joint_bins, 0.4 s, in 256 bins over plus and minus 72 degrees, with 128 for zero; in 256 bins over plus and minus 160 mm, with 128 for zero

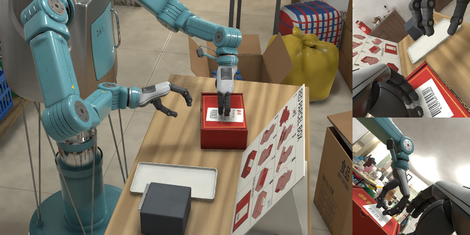R joints 48 53 -103 132 -55 -70 103, 400 -122 133, 67 22 -70, 67 22 71, 42, tips 15 18 124, 21 75 126, 4 75 125. L joints 57 5 -53 68 61 -68 -35, 518 -43 91, 0 2 -100, -20 98 2, 13, tips 16 -35 122, 21 -61 124, 4 -65 124. Torso joints 328. Base. Camera 660 -1488 1020, -16 82 -55, 98 20 0

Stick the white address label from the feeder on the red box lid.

128 128 128 128 128 128 128 110 128 128 128 128 128 128 128 128 128 121 132 126 140 123 129 135 69 127 133 129 128 125 129 128 126 129 128 128 128 128
